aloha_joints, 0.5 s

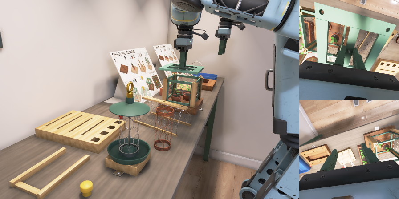R joints 130 66 -108 130 105 -90 61, 330 -291 1121, 0 -1 -100, -1 100 -1, 66. L joints 116 12 -105 90 105 -79 81, 442 4 1071, 0 0 -100, -10 99 0, 21. Torso joints 507. Base. Camera 120 929 1225, 44 -84 -32, -88 -47 4
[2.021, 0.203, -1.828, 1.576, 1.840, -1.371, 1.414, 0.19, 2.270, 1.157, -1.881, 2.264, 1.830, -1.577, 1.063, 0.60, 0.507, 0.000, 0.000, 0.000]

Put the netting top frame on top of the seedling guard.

[1.956, -0.035, -1.797, 1.276, 1.838, -1.408, 1.368, 0.00, 2.271, 1.156, -1.880, 2.264, 1.830, -1.576, 1.064, 0.60, 0.507, 0.000, 0.000, 0.000]
